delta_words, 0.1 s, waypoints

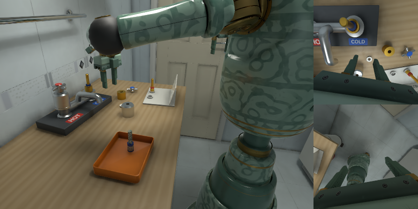R 361 205 1094, 0 100 0, 81 0 58, 110. L -191 298 773, 0 100 -1, 55 1 84, 45. Base. Camera 409, 2 45 89, 100 -3 0

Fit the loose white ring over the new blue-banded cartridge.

R right 0 tipaway 0 L right 45 down 65 tipaway 0 B500500500
